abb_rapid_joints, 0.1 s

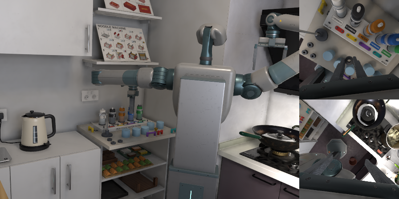R joints 32 130 25 133 -22 101 -126, 176 -329 569, 0 0 -100, -13 -99 0, 128. L joints 65 78 -70 107 -96 88 121, 496 517 158, -1 -1 -100, 100 4 -1, 32. Torso joints 822. Base. Camera -1409 -33 651, 96 21 -19, 23 -97 6
T_ROB_R: MoveAbsJ [32.0,130.0,24.9,132.7,-21.9,100.7,-125.6], vmax, fine, tool0;
T_ROB_R: g_MoveTo 128.0;
T_ROB_L: MoveAbsJ [64.9,77.5,-69.7,106.9,-95.6,87.7,120.7], vmax, fine, tool0;
T_ROB_L: g_MoveTo 32.3;
Set_torso [822.4];
Set_base [0.0,0.0,0.0];

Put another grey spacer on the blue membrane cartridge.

T_ROB_L: MoveAbsJ [68.6,69.7,-68.0,92.9,-97.4,91.9,113.2], vmax, fine, tool0;
T_ROB_L: g_MoveTo 18.0;
